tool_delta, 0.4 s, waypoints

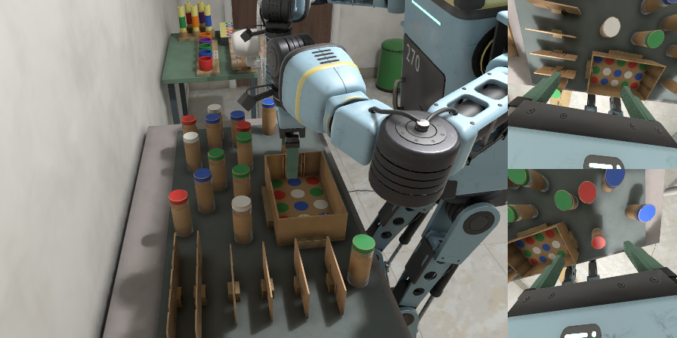R 52 496 1096, 0 100 0, -2 0 100, 110. L 57 485 728, 0 100 0, -2 0 100, 110. Base. Camera 752, -2 58 81, 100 3 0

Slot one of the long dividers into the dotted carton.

R499501500500500500500 L499501499500500500500 B505507493
